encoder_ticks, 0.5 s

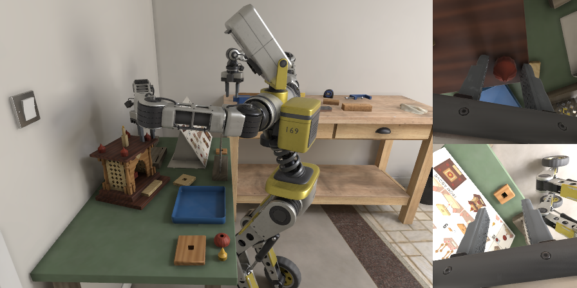R joints 143 62 -123 111 -63 97 127, 370 -294 308, 0 0 -100, -99 -12 0, 42. L joints 101 44 -94 87 -82 95 -147, 494 230 217, -1 0 -100, -19 -98 0, 42. Torso joints 365. Base. Camera -297 997 633, 47 -79 -39, -86 -51 0
3674,2753,650,3310,1328,3147,3488,42,3198,2545,981,3043,1115,3124,372,42,365,0,0,2048

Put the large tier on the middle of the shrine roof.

3674,2753,650,3310,1328,3147,3488,42,3252,2527,1012,3005,1149,3196,361,42,365,0,0,2048
